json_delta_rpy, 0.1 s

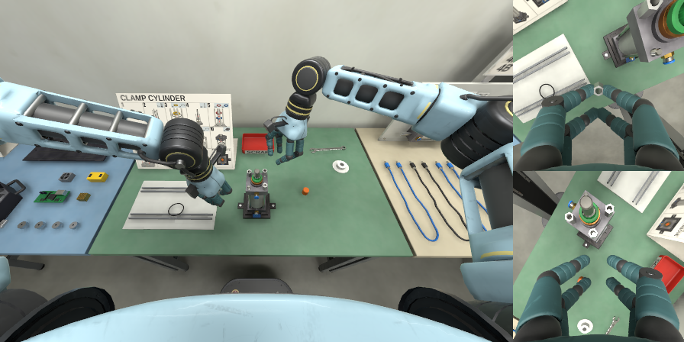R 469 -68 226, -15 21 -97, 83 56 -1, 22, tips 19 -19 131, 19 19 131, -19 19 131, -19 -19 131. L 355 116 184, 8 -5 -100, -45 -89 1, 7, tips 18 11 130, 19 -12 130, -19 -6 127, -19 5 127. Base. Head 0 54. Camera 126 2 622, 58 0 -81, 0 -100 0

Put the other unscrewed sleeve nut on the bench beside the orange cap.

{"right": {"position": {"x": -8.5, "y": 6.7, "z": -2.2}, "rotation": {"roll": -2.4, "pitch": -0.5, "yaw": -5.7}}, "left": {"position": {"x": 0.1, "y": -0.5, "z": -25.7}, "rotation": {"roll": -0.1, "pitch": 0.0, "yaw": 1.0}, "grip": 0.00}}
